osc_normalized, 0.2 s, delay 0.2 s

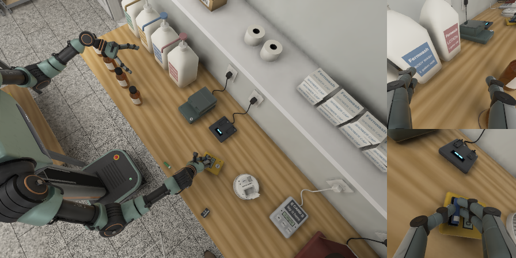R 625 -420 41, 70 11 -70, 52 -76 40, 4, tips 0 -1 141, 12 19 147, -12 22 147. L 633 259 158, 63 -57 -53, -75 -63 -21, 126, tips 0 75 145, 12 -74 147, -12 -74 147. Camera 418 -502 1054, 25 23 -94, 79 -61 6

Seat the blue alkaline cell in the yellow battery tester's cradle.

[0.000, 0.000, 0.000, 0.000, 0.000, 0.000, 0.70, 0.000, -0.103, 0.049, 0.000, 0.031, -0.005, 0.000, 0.085, 0.015, 0.000, 0.000, 0.000, 0.000, 0.000, 0.000, -1.00, 0.000, 0.000, 0.000, 0.000, 0.000, 0.000, 0.000, 0.000, 0.000]
